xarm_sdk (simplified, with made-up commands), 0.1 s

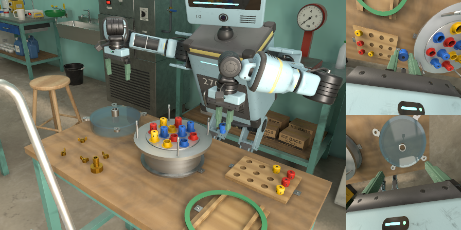R 444 -337 1096, 0 0 -100, 0 -100 0, 110. L 501 232 1056, 0 0 -100, 1 -100 0, 25. Base. Camera 1315 649 1522, -71 -55 -43, -62 79 1
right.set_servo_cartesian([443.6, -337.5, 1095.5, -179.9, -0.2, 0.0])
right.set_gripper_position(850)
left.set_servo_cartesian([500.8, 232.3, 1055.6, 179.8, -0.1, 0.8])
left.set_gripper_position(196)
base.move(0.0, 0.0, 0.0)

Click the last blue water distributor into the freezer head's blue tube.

right.set_servo_cartesian([443.5, -337.5, 1095.8, -179.9, -0.1, 0.0])
left.set_servo_cartesian([522.0, 185.3, 1065.6, 179.7, -0.4, 0.8])
left.set_gripper_position(119)
base.move(0.0, -0.2, 0.0)
